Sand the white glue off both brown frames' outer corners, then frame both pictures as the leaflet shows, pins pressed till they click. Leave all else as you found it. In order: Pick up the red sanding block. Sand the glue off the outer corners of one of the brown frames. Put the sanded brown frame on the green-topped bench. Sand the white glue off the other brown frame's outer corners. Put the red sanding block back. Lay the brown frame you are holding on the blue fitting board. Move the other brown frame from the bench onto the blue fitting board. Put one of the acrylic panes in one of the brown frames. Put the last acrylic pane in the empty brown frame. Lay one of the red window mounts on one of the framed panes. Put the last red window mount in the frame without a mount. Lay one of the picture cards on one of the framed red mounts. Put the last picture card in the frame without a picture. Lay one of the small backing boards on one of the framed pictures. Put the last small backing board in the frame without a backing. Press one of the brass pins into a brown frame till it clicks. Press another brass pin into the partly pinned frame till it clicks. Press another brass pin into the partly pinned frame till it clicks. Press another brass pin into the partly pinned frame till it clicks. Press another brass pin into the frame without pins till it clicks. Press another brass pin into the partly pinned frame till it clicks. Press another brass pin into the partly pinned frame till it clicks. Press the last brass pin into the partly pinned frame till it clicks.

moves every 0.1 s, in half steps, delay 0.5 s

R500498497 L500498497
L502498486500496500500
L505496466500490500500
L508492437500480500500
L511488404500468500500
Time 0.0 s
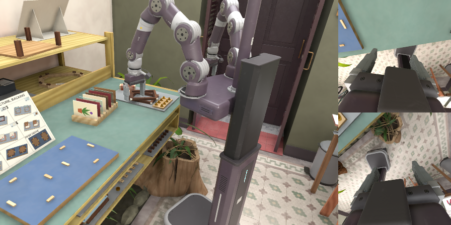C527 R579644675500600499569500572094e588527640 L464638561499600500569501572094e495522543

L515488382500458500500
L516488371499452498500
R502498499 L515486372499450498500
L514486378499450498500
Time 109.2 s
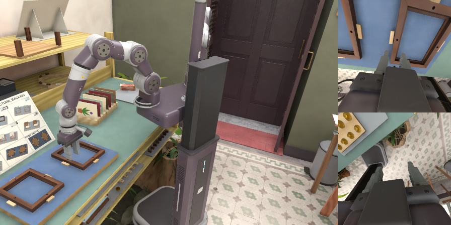C527 R555654670500600500570499572071e551538633 L407674476499600501542500591033e437560500

B442481526
B444482525
B449484522
B457486519
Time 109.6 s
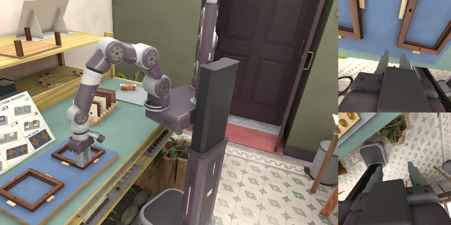C527 R564654664500600500566499575071e560538627 L426674463499600501538500593033e452560490

B466489515
B478494509
hold
hold
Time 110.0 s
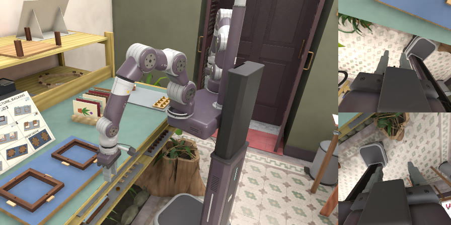C527 R581654655500600501561500580071e579538619 L458674445499600501531499595033e481560474

hold
hold
hold
hold
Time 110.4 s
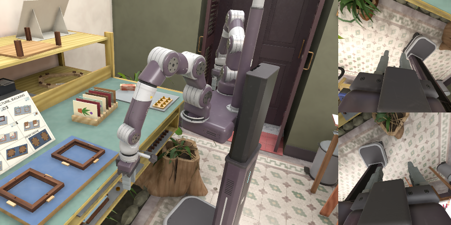C527 R590654651500600501557500582071e590539614 L475674436499600501527500596033e499560465

hold
hold
hold
hold
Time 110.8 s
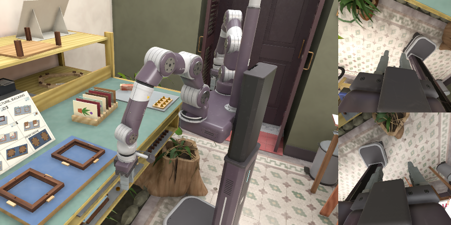C527 R588654652500600500558499582071e590538614 L473674437499600501527500596033e499560465

L497498520497502502487
L492498543493504508486
L485496574487508512500
L480496597484512515500
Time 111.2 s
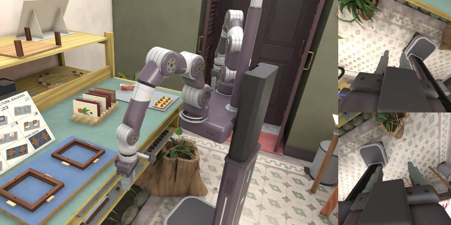C527 R588654652500600501558500582071e590538614 L473674437499600501527500596033e500560465

L481496599485512516500
L483496585490510517500
Re500498500 L484496572495510516500e516498555
L480498584496512518500
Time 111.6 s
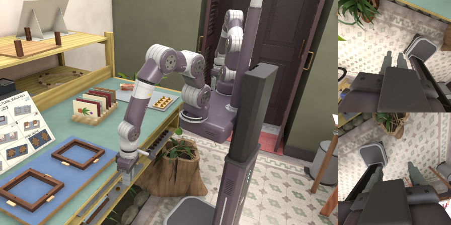C527 R588654652500600501558499582071e590538614 L472674443496600497529504596019e499558468

L473498612498516524500
L467496634501520529500
L466496642504522532500
L468494638507524532500
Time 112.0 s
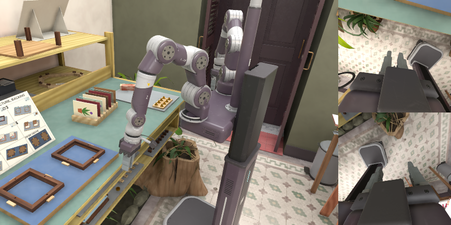C527 R588655652500600501558499582071e590538614 L468674462483598488536517592019e499554481

L470494637511526532500
L471494639515528531500
L471494639519526528500
L471492639523524528500
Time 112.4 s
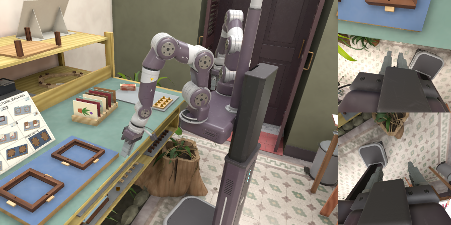C527 R588654652500600501558499582071e590538614 L462673486464593490543526586019e501553495

L472492640526522525500
L473492642528518524500
L474494639528512521500
L473494637530504517500
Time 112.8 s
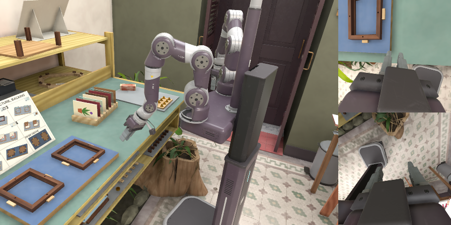C527 R588654652500600501558499582071e590538614 L455672517443582505552531580019e500556510

L473492635530494513500
L473492635528486511500
L473494632526482508500
L472494630522478506500
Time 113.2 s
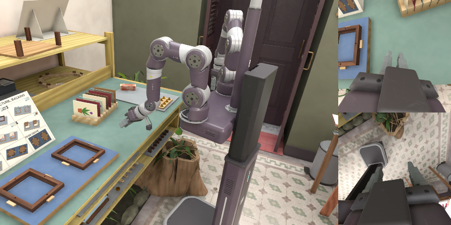C527 R588655652500600501558499582071e590538614 L449671547431568527557527578019e499563524

L474496629520472503500
L477498629516470498500
L478498628514474495500
L475500621509484496500
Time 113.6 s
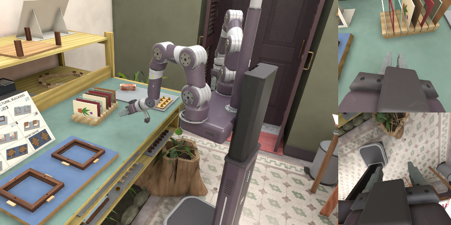C527 R588655652500600501558499582071e590538614 L443669576424555534549515586019e501571541

L471504601506494498500
L470508577
L472506543
L480504520
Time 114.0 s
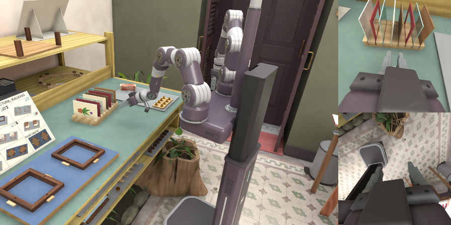C527 R588655652500600501558500582071e590538614 L437669605417550525531504595019e504580559

hold
L497500500
hold
L499498498
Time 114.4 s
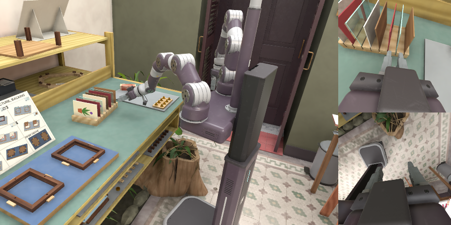C527 R588655652500600500558500582071e590538614 L431670624416550521525501597019e503590570

L494498499500502500500
L482500503
L470502507
L458506511
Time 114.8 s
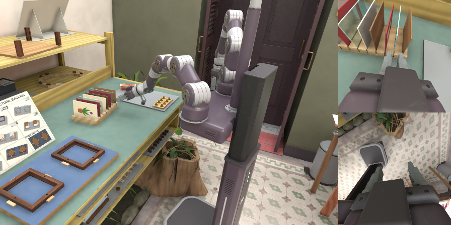C527 R588655652500600500558500582071e590538614 L429671626416550522526500597019e502593571

L457506512502502499500
L466506508
L481502504
L493500500
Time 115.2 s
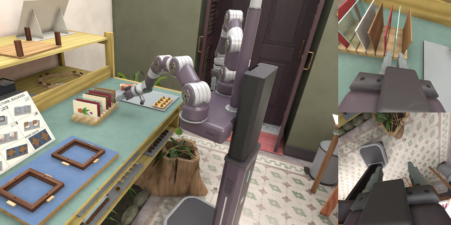C527 R588655652500600500558500582071e590538614 L427671627416550523527501596019e501594571

hold
hold
L500498497500500500481
hold
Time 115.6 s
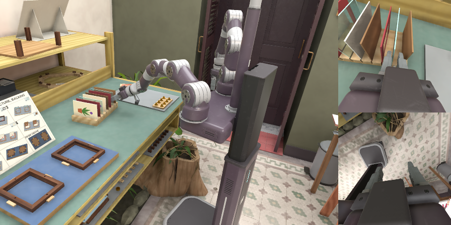C527 R588655652500600500558500582071e590538614 L418673629417551523527500596019e496599571

hold
hold
hold
hold
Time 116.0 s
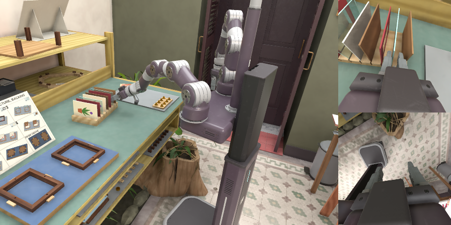C527 R588655652500600500558500582071e590538614 L418672630417550524527500596018e496600571

L500494497
L500488497
L503476498
L508468497
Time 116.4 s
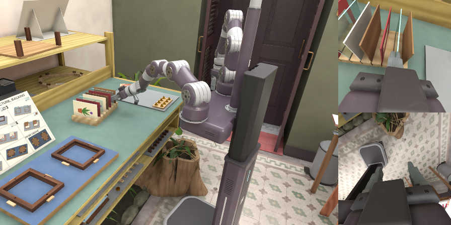C527 R588655652500600500558500582071e590538614 L418672629417550523527500596002e496600571

L523464491
L544462485
L573462478
L597464470
L613466464
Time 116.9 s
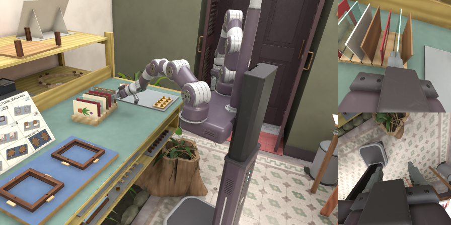C527 R588655652500600500558500582071e590538614 L418670629417551523527500596002e496598571

L616468461498498501500
L608470455496500501500
L593474444490502500500
L563480421482508499500
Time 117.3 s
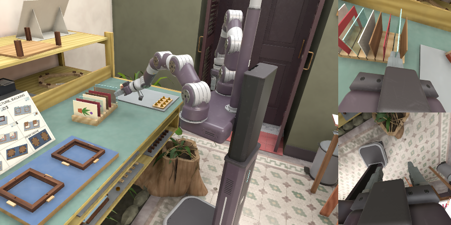C527 R588655652500600500558500582071e590538614 L428663627417550524528500596002e502587569

L529486399472512499500
L501490380464516499500
L483490370459518498500
L475492369459518498500
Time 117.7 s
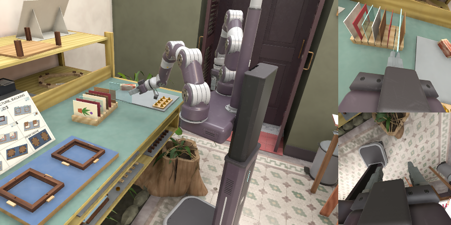C527 R589655652500600500558500582071e590538614 L452656619417550524528501596002e515573566

L472492369457520499500
Re500498500 L468490369454520499500e478468429
L462490369454520499500
L459490371454520499500
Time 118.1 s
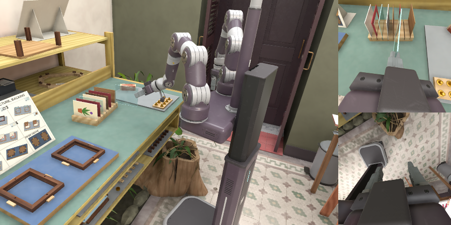C527 R588655652500600500557500582071e590538614 L460653599420555522537518591002e519561556

L455490372453522497500
L449490374452522499500
L447492375452522499500
L443492380453522500500
